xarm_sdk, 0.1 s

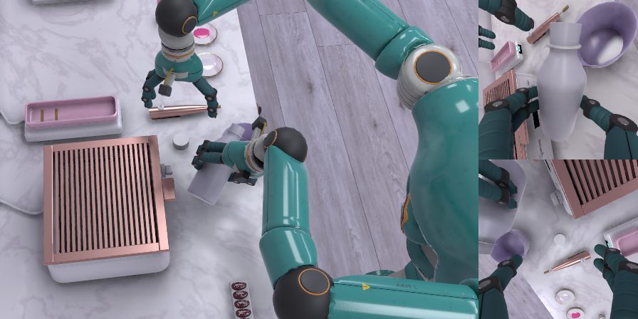R 538 -337 131, -1 1 -100, 92 -39 -1, 110, tips 0 -64 145, 12 63 147, -12 63 146. L 484 -210 84, 43 -44 -79, -78 26 -57, 51, tips 0 36 145, 12 -32 146, -12 -32 146. Camera 609 623 1278, -12 -58 -81, -99 15 4
right.set_servo_cartesian([538.2, -337.4, 130.8, -179.5, -0.4, 66.8])
right.set_gripper_position(744)
right.move_thumb(0.0, -64.4, 145.5)
right.move_index(11.5, 62.9, 147.0)
right.move_middle(-11.5, 63.1, 146.3)
left.set_servo_cartesian([484.4, -209.8, 83.7, -144.1, -13.2, -118.2])
left.set_gripper_position(346)
left.move_thumb(0.0, 36.4, 145.0)
left.move_index(11.5, -31.9, 146.4)
left.move_middle(-11.5, -32.2, 146.3)

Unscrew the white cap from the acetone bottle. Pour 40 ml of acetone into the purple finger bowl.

right.set_servo_cartesian([538.0, -337.4, 130.5, -179.5, -0.4, 66.8])
right.set_gripper_position(741)
right.move_thumb(0.0, -63.6, 145.2)
right.move_index(11.5, 63.3, 147.0)
right.move_middle(-11.5, 63.9, 147.0)
left.set_servo_cartesian([482.6, -214.4, 82.7, -142.9, -6.5, -118.9])
left.set_gripper_position(248)
left.move_thumb(0.0, 7.9, 136.4)
left.move_index(11.5, -8.4, 140.3)
left.move_middle(-11.5, -9.1, 140.3)
